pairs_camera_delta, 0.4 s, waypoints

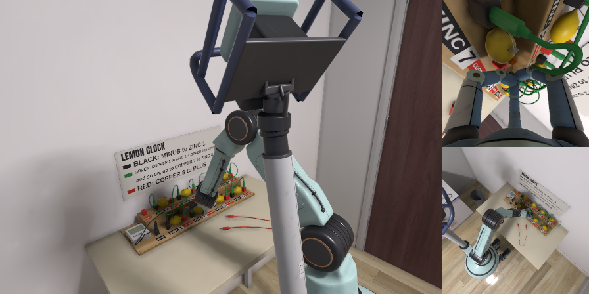R -68 247 1208, -6 25 97, 0 -97 25, 3, tips 0 -6 126, 11 2 134, -11 4 133. Base. Camera 697, -4 -94 -34

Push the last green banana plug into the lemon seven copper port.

position x=+3 y=+4 z=+7 grip=-3 thumb thumb_x=+0 thumb_y=+1 thumb_z=+0 index index_x=-16 index_y=-5 index_z=-12 middle middle_x=+15 middle_y=-6 middle_z=-11
